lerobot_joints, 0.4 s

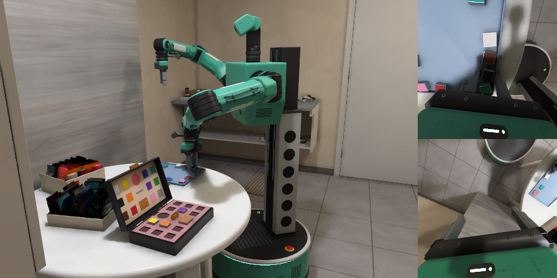R joints 139 63 -117 115 -64 97 -132, 467 -340 1107, 0 0 -100, 0 100 0, 110. L joints 86 34 -115 126 -110 71 49, 398 113 744, 0 0 -100, -73 -68 0, 36. Torso joints 558. Base. Camera 666 1563 1258, -23 -94 -25, -97 24 -1
{"right_j1.pos": 139.2, "right_j2.pos": 63.1, "right_j3.pos": -117.4, "right_j4.pos": 114.7, "right_j5.pos": -64.0, "right_j6.pos": 97.3, "right_j7.pos": -132.0, "right_grip.pos": 100, "left_j1.pos": 85.6, "left_j2.pos": 34.3, "left_j3.pos": -114.7, "left_j4.pos": 125.6, "left_j5.pos": -109.9, "left_j6.pos": 70.6, "left_j7.pos": 48.7, "left_grip.pos": 33, "t1.pos": 557.7, "forward.pos": 0.0, "left.pos": 0.0, "turn_left.pos": 0.0}

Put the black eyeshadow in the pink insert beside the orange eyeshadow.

{"right_j1.pos": 139.2, "right_j2.pos": 63.1, "right_j3.pos": -117.4, "right_j4.pos": 114.6, "right_j5.pos": -64.0, "right_j6.pos": 97.3, "right_j7.pos": -132.0, "right_grip.pos": 100, "left_j1.pos": 85.5, "left_j2.pos": 34.5, "left_j3.pos": -114.7, "left_j4.pos": 125.7, "left_j5.pos": -110.3, "left_j6.pos": 70.3, "left_j7.pos": 48.7, "left_grip.pos": 26, "t1.pos": 557.6, "forward.pos": 0.0, "left.pos": 0.0, "turn_left.pos": 0.0}
